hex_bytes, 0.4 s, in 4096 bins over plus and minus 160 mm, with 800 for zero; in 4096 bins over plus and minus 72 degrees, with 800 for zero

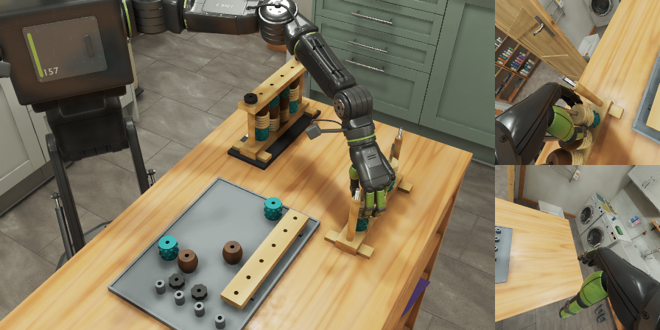R -440 597 609, 0 100 0, 34 0 -94, 96, tips 15 -12 123, 21 106 124, 4 106 125, -13 107 122, -28 104 102. L 234 844 826, 1 100 2, -38 -1 92, 39, tips 15 -17 124, 24 -72 126, 6 -71 126, -10 -43 56, -22 -42 51. Base. Camera 938, -1 66 75, 100 2 0

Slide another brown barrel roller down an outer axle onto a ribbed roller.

80080080080080080000080080080080080080080080080080080080080080080080280C6678008008004D77FE87D8018017597F580074B8008028218557F6812839800800800
